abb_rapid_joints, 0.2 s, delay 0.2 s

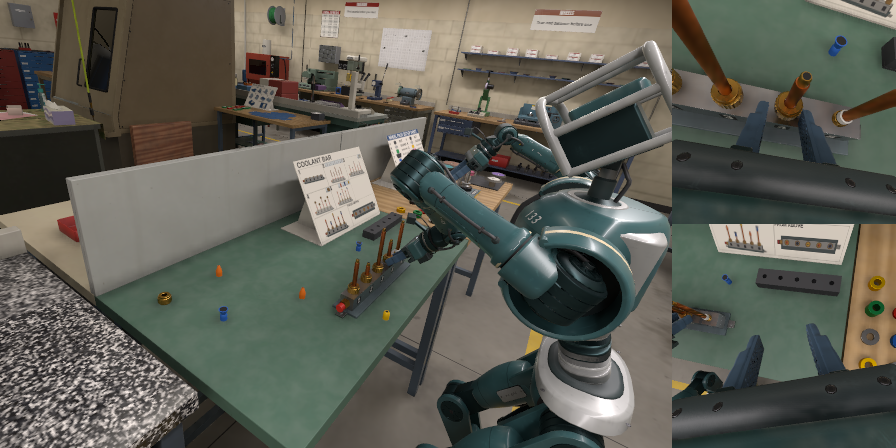R joints 83 99 -57 119 -78 74 2, 400 -405 264, 58 21 -79, 35 -94 1, 50. L joints 111 -8 -122 108 -122 73 128, 436 -68 65, 70 0 -71, -1 -100 0, 36. Torso joints 372. Base. Camera 119 833 586, 46 -78 -42, -83 -54 10
T_ROB_R: MoveAbsJ [83.1,99.5,-57.2,119.2,-77.6,73.9,2.0], vmax, fine, tool0;
T_ROB_R: g_MoveTo 50.1;
T_ROB_L: MoveAbsJ [111.0,-8.3,-121.7,108.3,-122.5,73.1,127.5], vmax, fine, tool0;
T_ROB_L: g_MoveTo 35.7;
Set_torso [371.8];
Set_base [0.0,0.0,0.0];

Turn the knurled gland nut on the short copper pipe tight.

T_ROB_R: MoveAbsJ [83.2,99.5,-57.2,118.9,-77.5,74.0,1.8], vmax, fine, tool0;
T_ROB_L: MoveAbsJ [109.8,-8.7,-122.4,100.3,-121.1,69.4,121.3], vmax, fine, tool0;
T_ROB_L: g_MoveTo 36.4;
Set_torso [370.5];
Set_base [-0.2,0.6,0.1];
